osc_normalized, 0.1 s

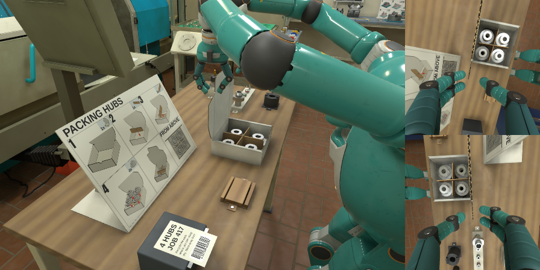R 528 -171 1116, 1 18 -98, 100 -1 0, 25, tips 0 -22 146, 12 20 147, -12 20 147. L 523 60 1125, 3 -17 -98, -99 -12 -1, 25, tips 0 21 145, 12 -20 147, -12 -20 146. Base. Camera 274 778 1422, 31 -79 -52, -93 -37 1

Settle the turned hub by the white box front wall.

[0.000, 0.000, 0.000, 0.000, 0.000, 0.000, 0.61, 0.000, 0.000, 0.000, 0.000, 0.000, 0.000, 0.000, 0.000, 0.000, 0.003, -0.008, -0.007, 0.003, -0.007, -0.029, 0.60, 0.000, 0.000, 0.000, 0.000, 0.000, 0.000, 0.000, 0.000, 0.000, 0.000, 0.000, 0.000]
